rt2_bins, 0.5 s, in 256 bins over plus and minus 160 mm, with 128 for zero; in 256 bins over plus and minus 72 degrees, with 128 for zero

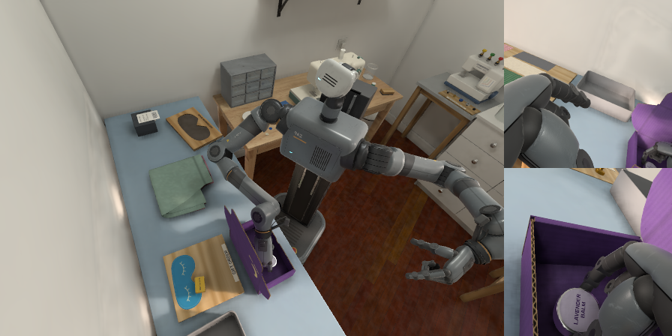R 494 87 26, -9 14 -99, 86 51 0, 29, tips 16 14 123, 26 74 125, 6 45 63, -14 43 57. L 340 445 345, 14 -79 -60, -98 -18 0, 71, tips 17 13 122, 29 -105 124, 6 -44 75, -13 -40 67. Base. Camera 842 189 1046, -53 -34 -78, -60 80 6

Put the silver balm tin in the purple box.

0 128 128 124 128 128 128 168 125 111 130 129 143 131 128 128 128 128 128 128 128 128 128 128 128 128 68 128 128 128 128 128 128 128 128 128 128 128 128 128 128 128
